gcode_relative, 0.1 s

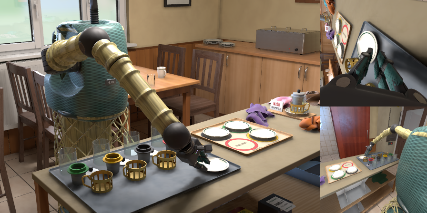R 906 0 58, -24 68 -69, 23 -65 -72, 16. Base. Camera 1912 -858 669, -79 54 -29, 56 83 -1

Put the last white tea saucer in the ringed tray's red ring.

G91 G1 X-2.0 Y4.6 Z-6.5
